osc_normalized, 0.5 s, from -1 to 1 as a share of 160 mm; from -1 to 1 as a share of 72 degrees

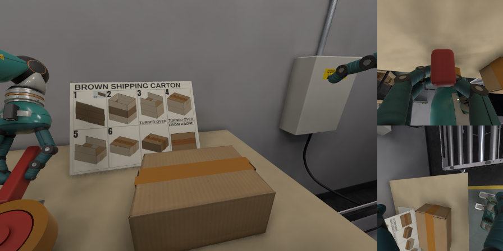R 398 -291 239, 38 -7 -92, -91 -19 -36, 126, tips 0 -102 125, 12 101 129, -12 102 128. L 439 330 111, -56 -21 -80, 35 -94 0, 16, tips 0 16 145, 12 -17 148, -12 -16 145. Base. Head 0 20. Camera 201 0 300, 94 0 -34, 0 -100 0

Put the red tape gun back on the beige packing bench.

[-0.003, -0.009, -0.002, 0.000, 0.000, 0.000, -1.00, 0.000, 0.000, 0.000, 0.000, 0.000, 0.000, 0.000, 0.000, 0.000, 0.122, 0.043, -0.394, 0.056, -0.154, 0.001, 0.99, 0.000, 0.000, 0.000, 0.000, 0.000, 0.000, 0.000, 0.000, 0.000, 0.000, 0.000, 0.000, 0.000, 0.000]
